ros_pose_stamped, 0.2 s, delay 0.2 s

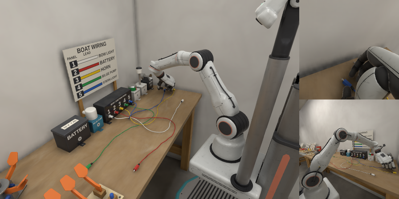R 693 -313 834, 35 -15 -92, -58 -81 -9, 15, tips 24 41 155, 24 92 157, 9 62 105, -14 57 94, -30 55 85. Base. Camera -109 814 1459, 58 -67 -46, -77 -64 -3
pose: {position: {x: 0.6931, y: -0.3130, z: 0.8336}, orientation: {x: 0.930, y: -0.309, z: 0.196, w: 0.018}}
gripper: {position: 0.0147}
thumb: {thumb_x: 0.0243, thumb_y: 0.0411, thumb_z: 0.1548}
index: {index_x: 0.0242, index_y: 0.0924, index_z: 0.1568}
middle: {middle_x: 0.0091, middle_y: 0.0618, middle_z: 0.1051}
ring: {ring_x: -0.0140, ring_y: 0.0569, ring_z: 0.0939}
little: {little_x: -0.0299, little_y: 0.0554, little_z: 0.0848}
base: {forward: 0.0000, left: 0.0000, turn_left: 0.000}

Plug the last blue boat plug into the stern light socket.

pose: {position: {x: 0.6932, y: -0.3127, z: 0.8194}, orientation: {x: 0.931, y: -0.305, z: 0.199, w: 0.018}}
gripper: {position: 0.0055}
thumb: {thumb_x: 0.0243, thumb_y: 0.0454, thumb_z: 0.1548}
index: {index_x: 0.0255, index_y: 0.0845, index_z: 0.1569}
middle: {middle_x: 0.0091, middle_y: 0.0619, middle_z: 0.1054}
little: {little_x: -0.0294, little_y: 0.0554, little_z: 0.0850}
base: {forward: 0.0001, left: 0.0000, turn_left: 0.000}
